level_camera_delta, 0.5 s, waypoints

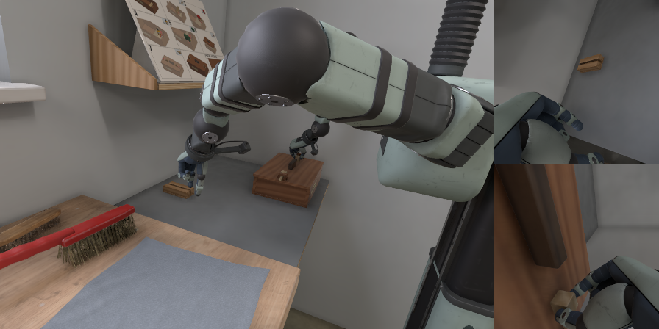R 261 352 1193, 28 84 47, -90 5 43, 6, tips 13 26 104, 13 52 105, 6 37 53, -8 36 47. L -100 287 630, -1 100 1, 53 1 -85, 20, tips 13 -17 104, 13 -62 105, 5 -36 62, -8 -34 56. Base. Camera 1259, 3 32 95, 99 -10 0

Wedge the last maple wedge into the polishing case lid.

R503499507511503499494t504530486i507468482m500500500r500500500 L499500499500500500499t500500500i499499500m500500499r500500500 B500500500
